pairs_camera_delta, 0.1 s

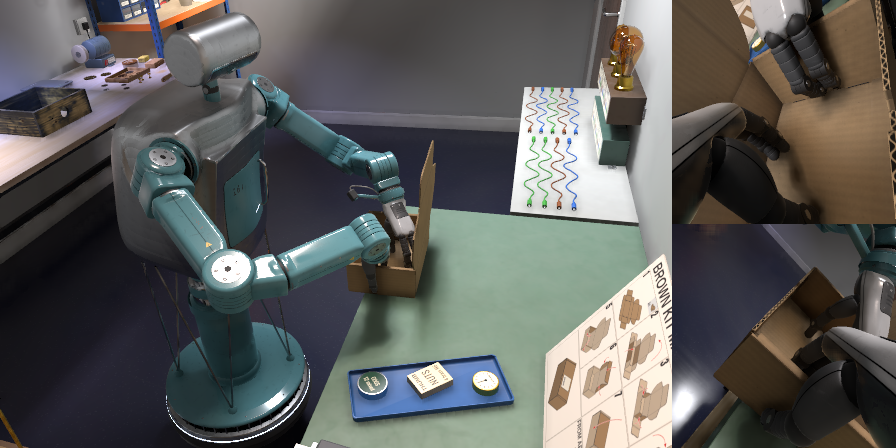R 92 135 1285, 8 85 52, 26 -52 81, 22, tips 15 30 123, 21 67 125, 4 67 125. L 159 78 1382, 9 85 52, -43 -44 79, 64, tips 15 -9 125, 21 -87 125, 4 -89 126. Base. Camera 1582, -8 -85 -52

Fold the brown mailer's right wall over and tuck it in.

R: position x=+1 y=+7 z=-1 rotation rx=+4.4 ry=+0.1 rz=-0.9 grip=-22 thumb thumb_x=+1 thumb_y=+12 thumb_z=-4 index index_x=+0 index_y=-17 index_z=-6 middle middle_x=+0 middle_y=-7 middle_z=-2 | L: position x=+1 y=+10 z=+9 rotation rx=+0.9 ry=-0.4 rz=+0.6 grip=+1 thumb thumb_x=-1 thumb_y=+0 thumb_z=+0 index index_x=+0 index_y=+0 index_z=+0 middle middle_x=+0 middle_y=-1 middle_z=+1 | base forward=+0 left=+0 turn_left=+0.0
